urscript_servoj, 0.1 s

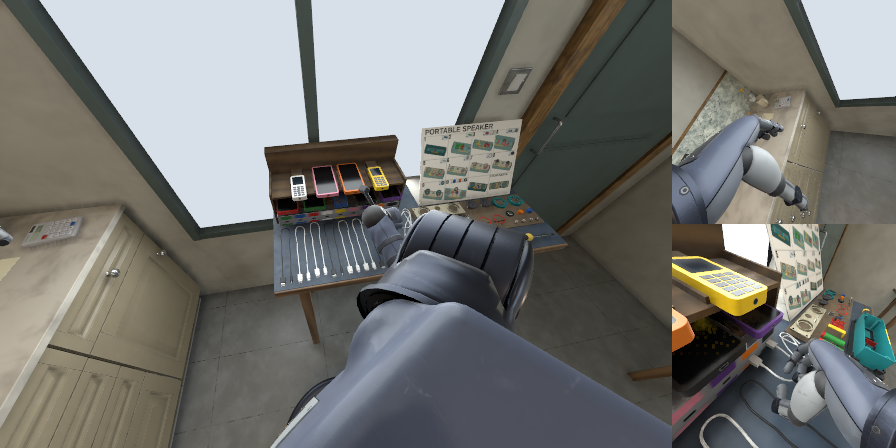R joints -14 15 35 102 -20 -77 99, 304 -621 31, 33 -24 -91, -49 -87 5, 8, tips 18 30 106, 18 64 108, 6 43 74, -10 41 65, -21 39 59. L joints 84 15 -50 88 46 -108 51, 609 61 453, 0 0 -100, -100 0 0, 96, tips 15 12 123, 21 -106 124, 4 -106 125, -13 -107 122, -28 -104 102. Torso joints 843. Base. Head -53 50. Camera 98 -61 690, 39 -51 -76, -79 -61 0
servoj([-0.2409, 0.2590, 0.6056, 1.7803, -0.3572, -1.3458, 1.7353]) # right
rq_move(233) # right
set_thumb([0.018, 0.030, 0.106]) # right
set_index([0.018, 0.064, 0.108]) # right
set_middle([0.006, 0.043, 0.074]) # right
set_ring([-0.010, 0.041, 0.065]) # right
set_little([-0.021, 0.039, 0.059]) # right
servoj([1.4669, 0.2668, -0.8800, 1.5388, 0.7945, -1.8838, 0.8822]) # left
rq_move(0) # left
set_thumb([0.015, 0.012, 0.123]) # left
set_index([0.021, -0.106, 0.124]) # left
set_middle([0.004, -0.106, 0.125]) # left
set_ring([-0.013, -0.107, 0.122]) # left
set_little([-0.028, -0.104, 0.102]) # left
set_torso([0.843])
set_base([0.000, 0.000, 0.0000])
set_head([-0.9172, 0.8680])

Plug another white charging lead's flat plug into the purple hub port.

servoj([-0.4481, 0.2999, 0.6184, 1.8884, -0.1304, -1.1402, 1.5697]) # right
set_index([0.018, 0.064, 0.109]) # right
set_middle([0.006, 0.044, 0.074]) # right
set_ring([-0.010, 0.041, 0.066]) # right
set_little([-0.021, 0.040, 0.059]) # right
servoj([1.4659, 0.2665, -0.8807, 1.5380, 0.7933, -1.8817, 0.8819]) # left
set_base([0.000, 0.000, 0.0004])
